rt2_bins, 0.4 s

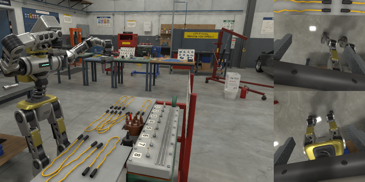R 273 -33 388, 1 0 -100, 0 -100 0, 110. L 390 354 314, 1 0 -100, 0 -100 0, 110. Base. Camera 1309 -952 610, -43 86 -28, 89 45 2

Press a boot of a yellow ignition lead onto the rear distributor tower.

0 128 128 128 128 128 128 0 128 128 128 128 128 128 0 188 130 142
